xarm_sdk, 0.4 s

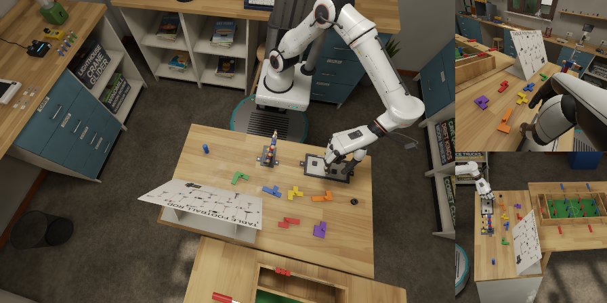R 596 284 137, 42 4 -91, 22 -97 6, 23, tips 21 36 177, 21 98 178, 9 62 105, -14 57 94, -30 55 85. Base. Camera 947 -27 958, -38 -15 -91, -23 97 -6
arm.set_servo_cartesian([596.4, 284.4, 136.9, 176.1, -24.4, 14.3])
arm.set_gripper_position(144)
arm.move_thumb(21.2, 35.5, 176.6)
arm.move_index(21.3, 98.1, 178.0)
arm.move_middle(8.9, 61.8, 105.4)
arm.move_ring(-14.0, 57.0, 93.7)
arm.move_little(-30.1, 55.4, 84.8)
base.move(0.0, 0.0, 0.0)

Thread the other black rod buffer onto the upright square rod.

arm.set_servo_cartesian([630.4, 368.8, 87.3, 178.1, -26.3, 23.7])
arm.set_gripper_position(142)
arm.move_thumb(21.1, 35.6, 176.6)
arm.move_index(21.0, 97.3, 177.8)
arm.move_middle(8.7, 62.1, 105.8)
arm.move_ring(-14.1, 57.0, 93.5)
arm.move_little(-29.8, 55.3, 84.2)
